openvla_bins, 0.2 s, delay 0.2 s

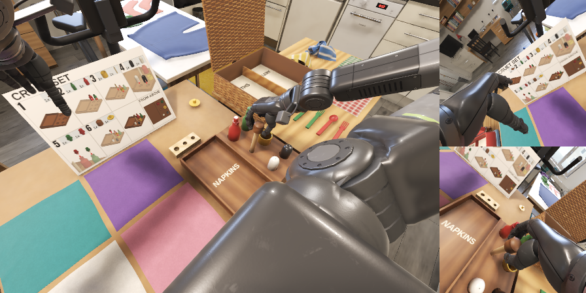R 126 -58 619, -3 60 80, -74 -55 38, 31, tips 15 24 124, 25 70 125, 6 69 125, -10 43 56, -22 42 51. L -346 -105 399, -3 60 80, 72 57 -40, 96, tips 15 12 123, 21 -106 124, 4 -106 125, -13 -107 122, -28 -104 102. Base. Head -46 52. Camera 612, 3 -60 -80

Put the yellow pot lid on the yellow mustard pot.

128 128 128 128 128 128 145 128 128 128 128 128 128 128 128 128 128 127 130 128 128 130 128 128 128 128 128 128 255 128 128 128 128 128 128 128 128 128 128 128 128 128 128 128 128 128 128 128 128
